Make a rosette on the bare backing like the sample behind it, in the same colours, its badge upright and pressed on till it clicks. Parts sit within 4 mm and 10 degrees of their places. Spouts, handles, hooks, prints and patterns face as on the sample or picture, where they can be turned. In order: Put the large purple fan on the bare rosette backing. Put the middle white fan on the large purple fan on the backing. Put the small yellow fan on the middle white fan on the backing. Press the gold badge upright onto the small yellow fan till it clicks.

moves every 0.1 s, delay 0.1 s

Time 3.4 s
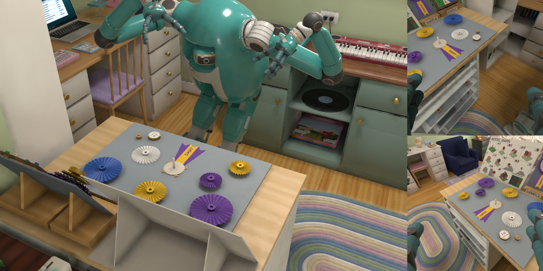C536 R464643613537548420408503460126t500425646i512574647m488574647e393670674 L554665592425562479479507597126t500575645i512426647m488426647e630691627

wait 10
B500501500
B501503501
B503506502
B504510503
B505513503
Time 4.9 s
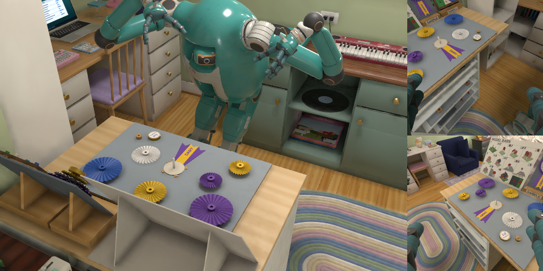C536 R465643612537548420409503460126t500425646i512574647m488574647e395670671 L555665590425563479479507597126t500575645i512426647m488426647e632691626

B506516504
B507518505
B508521506
B510524506
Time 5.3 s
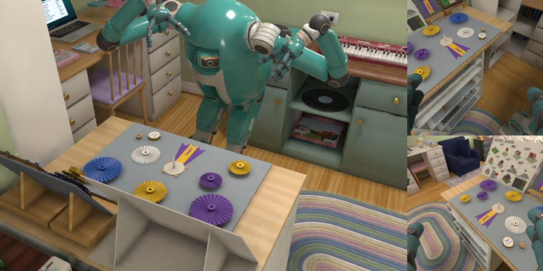C536 R470643604538548421409503458126t500425646i512574647m488574647e399670662 L560665584425563478477507597126t500575645i512426647m488426647e637691620

B511527507
B511529508
B512531508
B513533508
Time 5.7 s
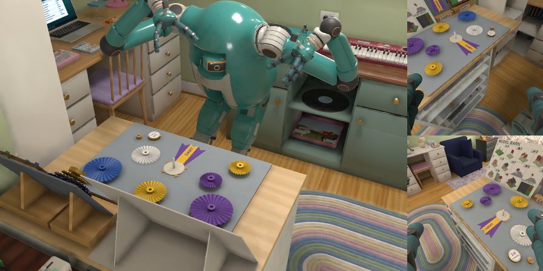C536 R477643594539548422410503457126t500425646i512574647m488574647e404670652 L567665575426563476475507597126t500575645i512426647m488426647e643691614

B513535509
B514536510
B514537510
B515538510
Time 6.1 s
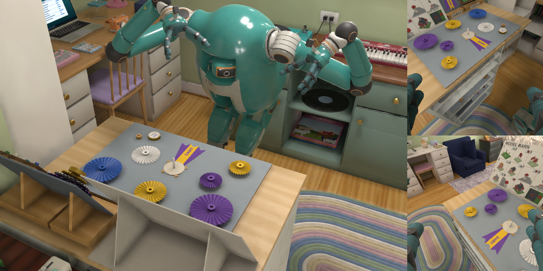C536 R488643579541548423411503454126t500425646i512574647m488574647e413670635 L579665563426563474473507596126t500575645i512426647m488426647e653691604

B515539511
B515540511
B515540511
B516540510
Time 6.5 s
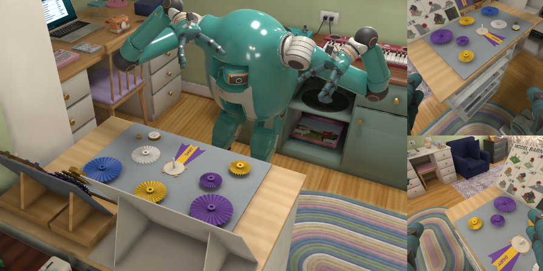C536 R501643563544548424413503451126t500425646i512574647m488574647e424670616 L592665550427563472470507595126t500575645i512426647m488426647e665691592

B516540510
B516540510
B515539511
B514538511
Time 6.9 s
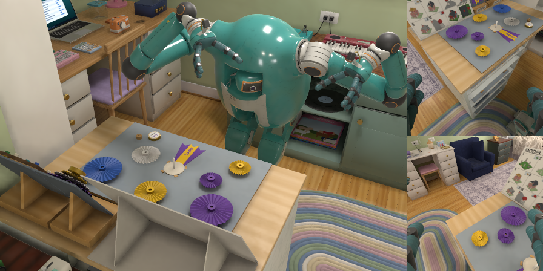C536 R516643544547548426414503448126t500425646i512574647m488574647e439670593 L607665534428563470467507594126t500575645i512426647m488426647e681691578

B514536510
B513535509
B513533508
B512531508
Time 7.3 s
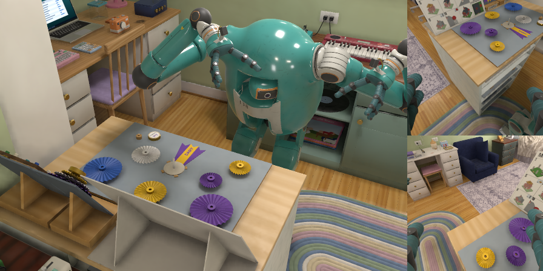C536 R527643532548548427416503446126t500425646i512574647m488574647e448670580 L619665524429563468464507593126t500575645i512426647m488426647e689691571

B511529508
B511527508
B510525507
B509522506
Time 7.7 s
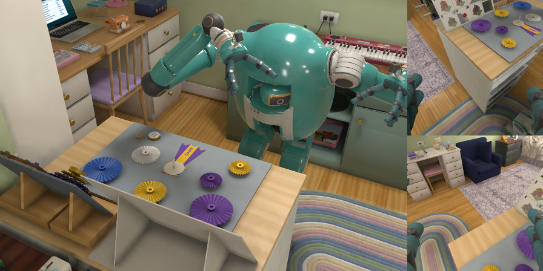C536 R538643520550548428417503444126t500425646i512574647m488574647e457670567 L630665515430562466462507592126t500575645i512426647m488426647e699691564

B507519505
B506516504
B505513503
B504510503
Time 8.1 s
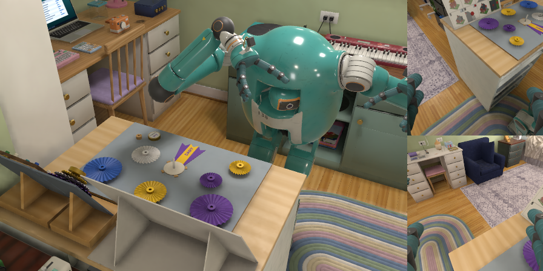C536 R546643512551548429418503443126t500425646i512574647m488574647e465670557 L638665508430562465460507592126t500575645i512426647m488426647e707691558

B503507502
B502504501
hold
hold
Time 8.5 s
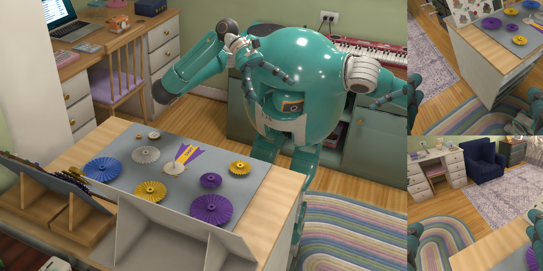C536 R548643509552548429418503442126t500425646i512574647m488574647e466670555 L640665506430562465460507591126t500575645i512426647m488426647e708691557

R497502501t500503500i500497500m500497500
R496503501t500512500i500489500m500489500
R497503500i500488500m500488500
Rt500510499i500489499m500489499
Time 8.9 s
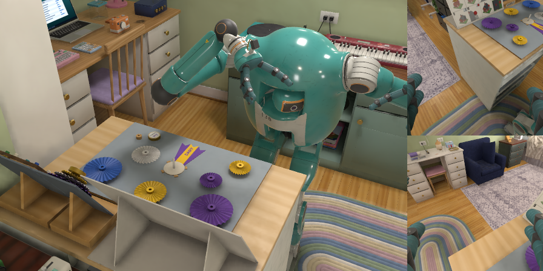C536 R547644510552548429418503442117t500432646i512567647m488567647e466671556 L640665506430562465460507591126t500575645i512426647m488426647e708691557

Rt500507499i500490499m500490499
Rt500506500i500489500m500489500
Rt500506500i500488500m500488500
Rt500506500i500487498m500487498
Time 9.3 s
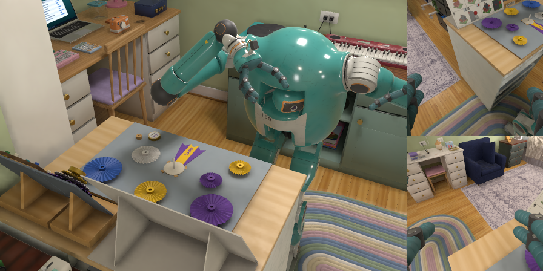C536 R547644510552548429418503442097t500441645i512555646m488555646e466671556 L640665506430562464460507591126t500575645i512426647m488426647e708691557

R498504498501500502500t500507500i500488495m500488495
R492512495503501507500t500508500i500487489m500487489e494494505
R484524491505501512500t500509500i500487486m500487486e487491512
R474536488508501517500t500509497i500489489m500489489e483488518
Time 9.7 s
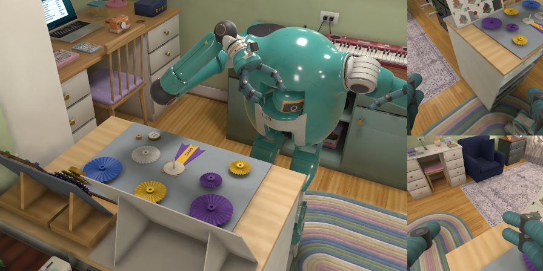C536 R545647509549552430418500443074t500448646i512539642m488539642e465670557 L640665506430562465460507591126t500575645i512426647m488426647e708691557

R463547487512502521500t500509493i500490494m500490494e479485523
R451552489515502523500t500510489i500492498m500492498e478481528
R439556495518503523500t500512486e477479533
R429556503520503522500t500511490e478478537
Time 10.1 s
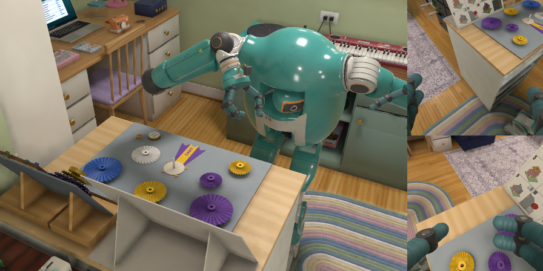C536 R526669504526577442419484443046t500462637i512525631m488525631e454662570 L640665506430562464460507591126t500575645i512426647m488426647e708691556

R424553511521503520500t500508495e481477538
R426546518521504516500t500506499i500499500m500499500e485479536
R432539523519505513500t500505500e488483533
R440531526517504509500t500500499i500498499m500498499e491485530
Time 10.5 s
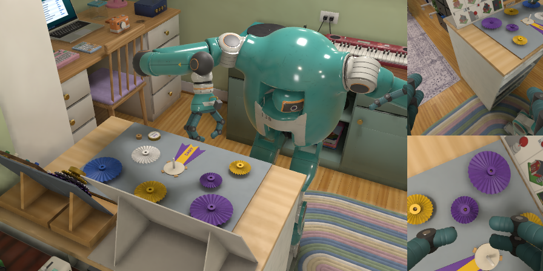C536 R494691510501595468421481442033t500473630i512523631m488523631e447654586 L640665506430562464460507591126t500575645i512426647m488426647e708691557

R454521523513503506500t500503500i500499500m500499500e494489523
R471512516508502504500t500502500e497493514
R486507508504501502500e499497506
hold
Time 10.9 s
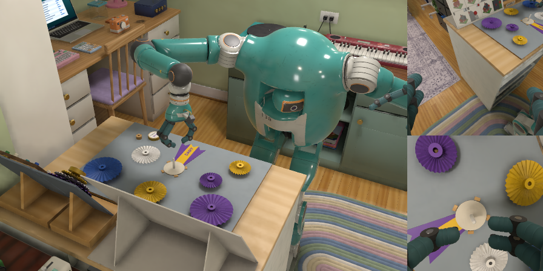C536 R477700519492598484420484442030t500475630i512522631m488522631e445651594 L640665506430562464460507591126t500575645i512426647m488426647e708691556

R500500500
hold
hold
R505501491501500500500
R511504481502500499500
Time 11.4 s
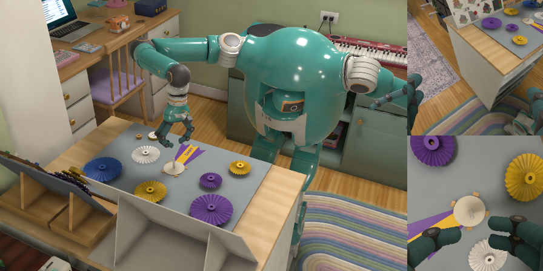C536 R476700519492598484420484442029t500476630i512522631m488522631e445650594 L640665506430563465460507591126t500575645i512426647m488426647e708691556

R519507468503500498500
R523508459503501498500
R526509455504501498500
R527510454504500498500
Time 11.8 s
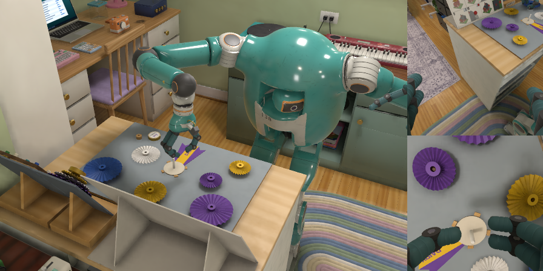C536 R483702507494599488419488442029t500476630i512522631m488522631e450654578 L640665506431563464460507591126t500575645i512426647m488426647e708691556

R527510454504500498500
R526509454503500498500
R526510454503500498500
R525511456504500498500e543500460
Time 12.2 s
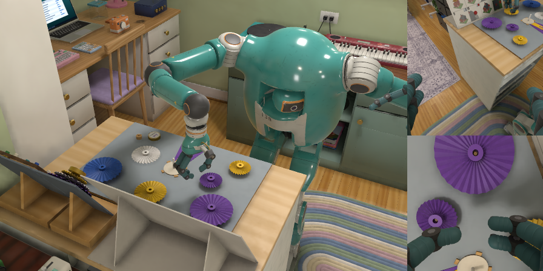C536 R496707485498600496419496442029t500476630i512522631m488522631e467659552 L640665506431563464460507591126t500575645i512426647m488426647e708691556

R522512462503500498500
R516514470501500499500
R509518481500500500500
R505518489
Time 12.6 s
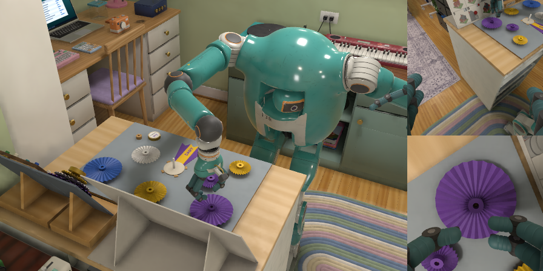C536 R505713470500600500419500441029t500476630i512522631m488522631e482660540 L640665506431563464460507591126t500575645i512426647m488426647e708691556

R502512496
R501504499
hold
hold
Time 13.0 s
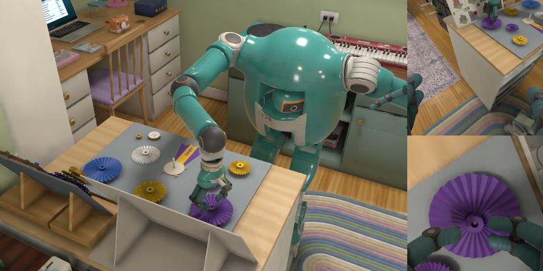C536 R506717468500600500419500441029t500476630i512522631m488522631e484661540 L640665506430563465460507591126t500575645i512426647m488426647e708691556

R500503500
R500507500
R500509500
R500508500
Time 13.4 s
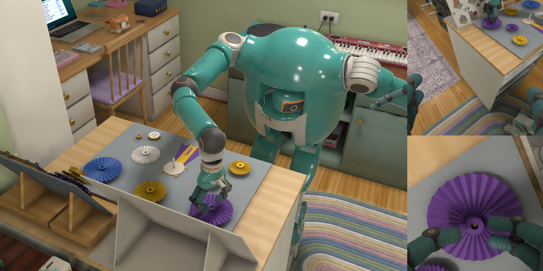C536 R506719468500600500419500441029t500476630i512522631m488522631e484663540 L640665506430562465460507591126t500575645i512426647m488426647e708691556

R500507500
R500505500t500504500i500496500m500496500
R499503500t500512500i500488500m500488500
R499502500i500489500m500489500
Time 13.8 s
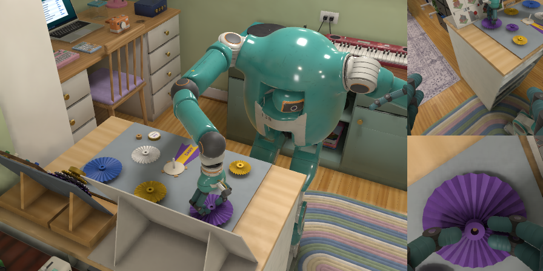C536 R506721468500600500419500441022t500480630i512519631m488519631e484664540 L640665506430562464460507591126t500575645i512426647m488426647e708691556

Rt500500499i500499499m500499499
R500501500t500500498i500500499m500499498
Rt500501497i500500498
Rt500503499i500498499m500497499
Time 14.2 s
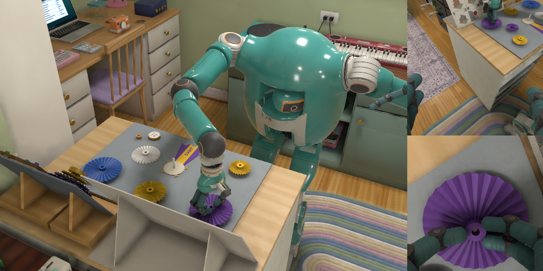C536 R506722468500600500419500441016t500482629i512515630m488515630e484664540 L640665506430563465460507591126t500575645i512426647m488426647e708691557

Rt500503499i500497499m500497499
Rt500504499i500497499m500496499
R500499500i500496499
R500494500m500495498
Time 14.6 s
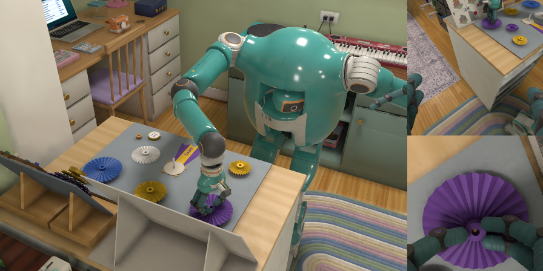C536 R506722468500600500419500441014t500483629i512515630m488515630e484664540 L640665506430562464460507591126t500575645i512426647m488426647e708691556

R499486501t500504498
R497476504i500496498
R494470510t500505498
R486475524e472487518
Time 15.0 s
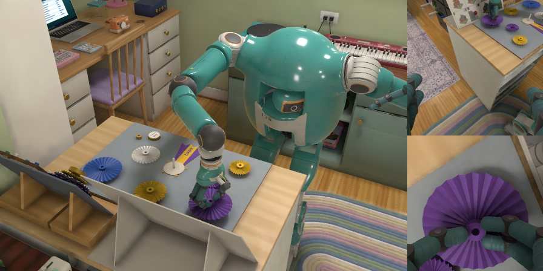C536 R505714469500600500419500441014t500483629i512514631m488515631e482662541 L640665506430562465460507591126t500575645i512426647m488426647e708691556

R478485537
R473494545i500495498
R473499546t500506497m500494497
R473500546i500494497
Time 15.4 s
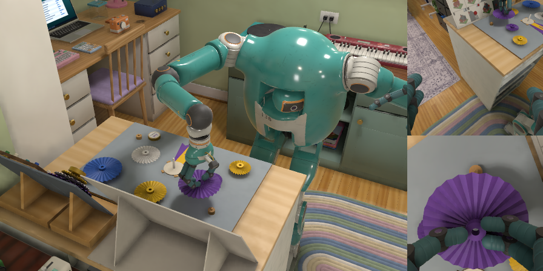C536 R495709485500600499419499441014t500483629i512514631m488515631e468658552 L640665506430562465460507591126t500575645i512426647m488426647e708691557

R473500546t500507497m500493497
R472499547e470495545
R473500546e474493546
R475500542
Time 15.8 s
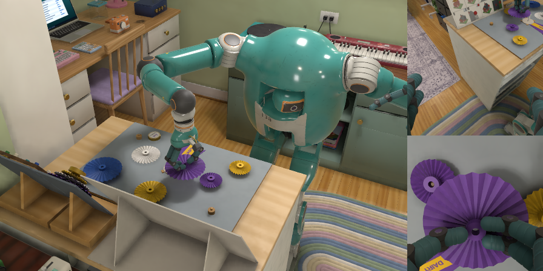C536 R484708505500600499419499441014t500483629i512514631m488515631e453658571 L640665506430562465460507591126t500575645i512426647m488426647e708691556

R479501536t500505497i500495497m500494497
R485506526t500504498i500496498m500495498
R490509515
R496507506
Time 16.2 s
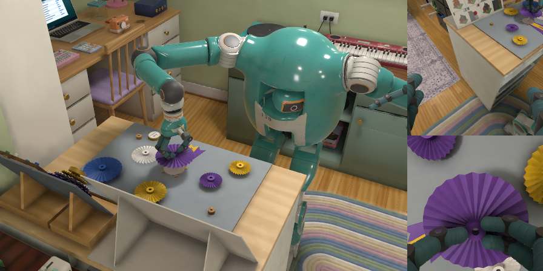C536 R475711519500600500419500441014t500483629i512514631m488515631e446657589 L640665506430562464460507591126t500575645i512426647m488426647e708691556

R499503502501500500500m500495497
R500500500
hold
hold
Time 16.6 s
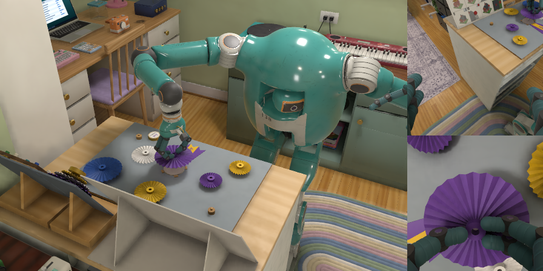C536 R475711520500600500419500441014t500483629i512514631m488515631e446657589 L640665506430562464460507591126t500575645i512426647m488426647e708691556

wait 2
R500501500
R500503500
R500505500
R500505500
R500505500
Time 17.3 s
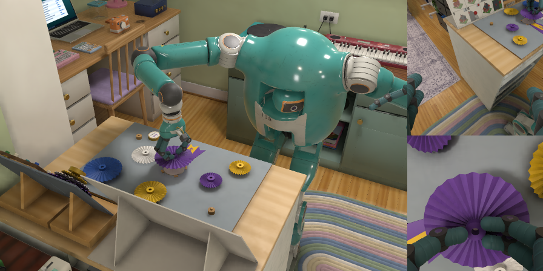C536 R475713520500600501419500441014t500483629i512514631m488515631e446658589 L640665506430563465460507591126t500575645i512426647m488426647e708691556

R500506500
R500506500
R500506500
R500505500
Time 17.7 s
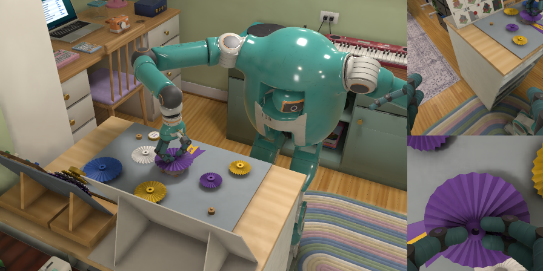C536 R475715520500600501419500441014t500483630i512514631m488515631e446658589 L640665506430563465460507591126t500575645i512426647m488426647e708691556

R500505500
R500505500
R500505500
R500505500
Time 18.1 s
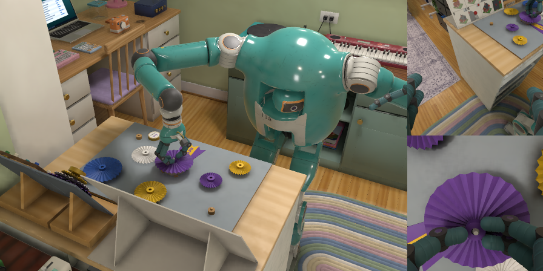C536 R475717520500600500419500441014t500483630i512514631m488515631e446659589 L640665506430562465460507591126t500575645i512426647m488426647e708691556

R500506500
R500506500
R500505500
R500505500
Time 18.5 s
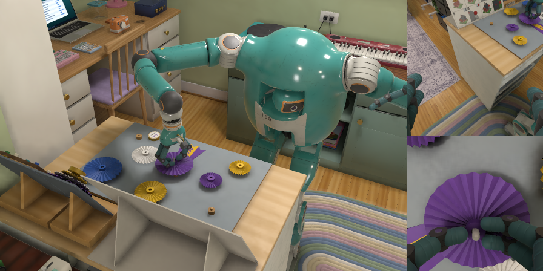C536 R475719520500600500419500441014t500483630i512514631m488515631e446661589 L640665506430562465460507591126t500575645i512426647m488426647e708691556

R500506500
R500506500
R500505500
R500505500
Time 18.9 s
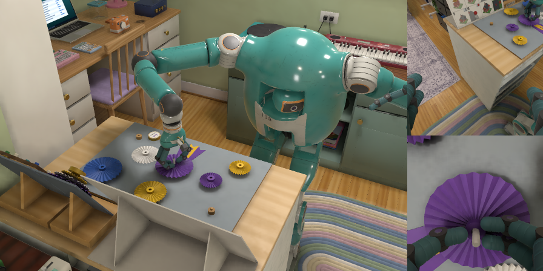C536 R475722520500600500419500441014t500483630i512514631m488515631e446662589 L640665506430562465460507591126t500575645i512426647m488426647e708691556

R500504500t500502499i500498499m500497499
Rt500499500i500499500m500499500
Rt500498500i500502500m500502500
Rt500497500i500503500m500503500
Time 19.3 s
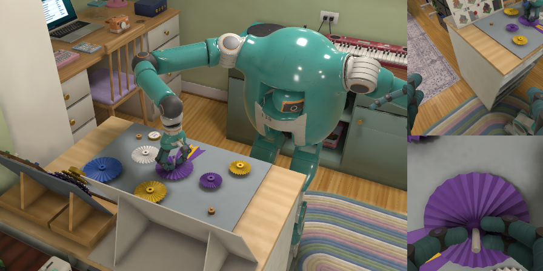C536 R475723520500600500419500441014t500483629i512514631m488515631e446662589 L640665506430562465460507591126t500575645i512426647m488426647e708691556

Rt500495500i500506500m500506500
Rt500495500i500507500m500507500
Ri500506500
hold
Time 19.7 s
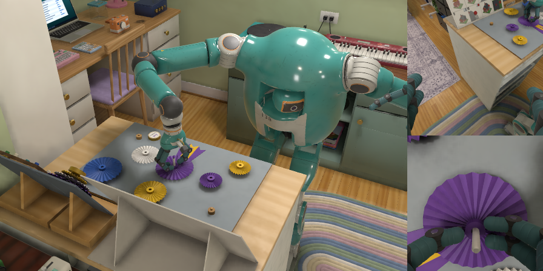C536 R475723520500600500419500441023t500478630i512519631m488519631e446662589 L640665506430562465460507591126t500575645i512426647m488426647e708691556

hold
hold
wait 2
R500490500
R499479501
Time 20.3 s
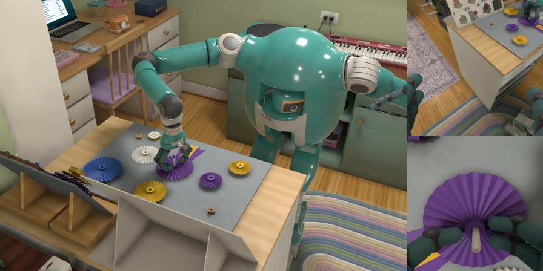C536 R475723520500600501419501441029t500476630i512523631m488522631e446662589 L640665506430563465460507591126t500575645i512426647m488426647e708691556

R492469505
R484466512
R472478521e494480529
R463492528
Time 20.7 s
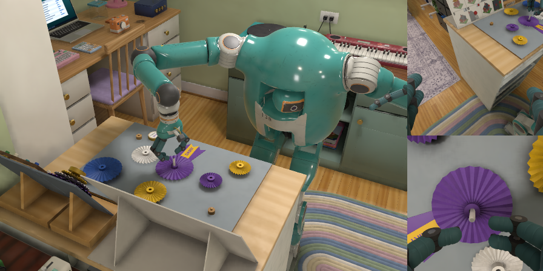C536 R472712522500600500419500441029t500476630i512523631m488522631e445657593 L640665506430562465460507591126t500575645i512426647m488426647e708691556

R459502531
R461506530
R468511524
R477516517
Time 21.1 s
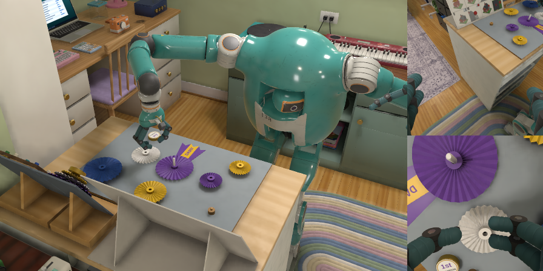C536 R455711535500600500419501441029t500476630i512523631m488522631e443651609 L640665506430562465460507591126t500575645i512426647m488426647e708691556

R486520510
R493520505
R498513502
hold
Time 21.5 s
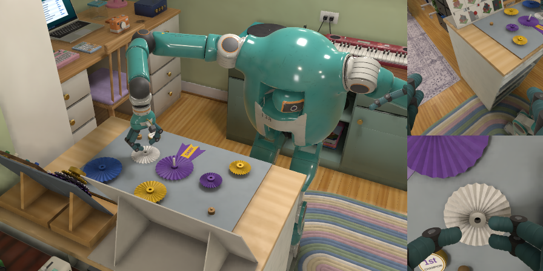C536 R448719540501600501419501441029t500476630i512523631m488523631e443652614 L640665506430562465460507591126t500575645i512426647m488426647e708691556

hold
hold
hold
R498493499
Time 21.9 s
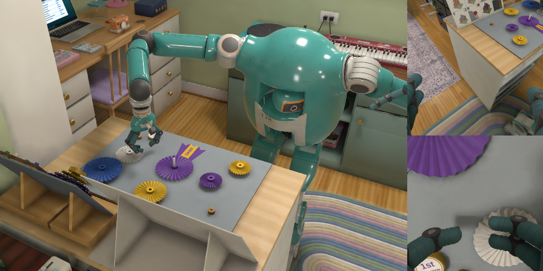C536 R449720540500600500419501441029t500476630i512523631m488523631e443652614 L640665506430563465460507591126t500575645i512426647m488426647e708691556

R496487500500502500500
R490489500500510500500
R485496501500518500500
R482500501500524500500
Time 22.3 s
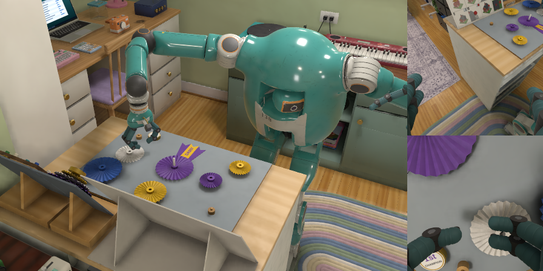C536 R445716540500600500412501453029t500476630i512523631m488523631e443650615 L640665506430562465460507591126t500575645i512426647m488426647e708691556

R481501501500526500500
R482502501500524500500
R484504501500520501500
R487508501500512501500
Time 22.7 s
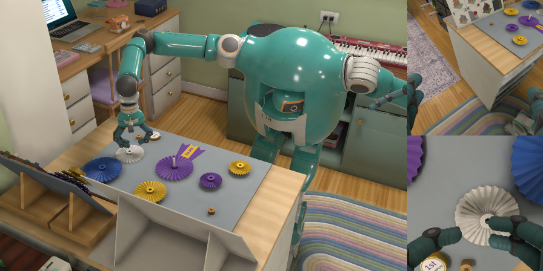C536 R437717541500600500401500486029t500476630i512523631m488523631e443651615 L640665506430562465460507591126t500575645i512426647m488426647e708691556

R490511501e500500499
R494508500
hold
hold
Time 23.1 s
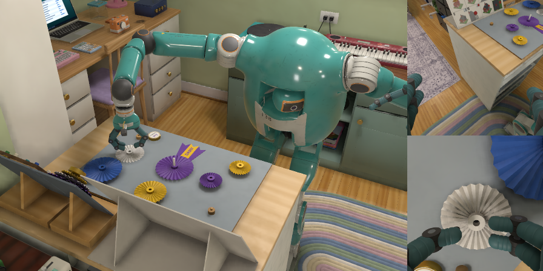C536 R434720541500600500400500490029t500476630i512523631m488523631e443651614 L640665506430562464460507591126t500575645i512426647m488426647e708691557

hold
R500504501
R499509501
R499510501
R500508500
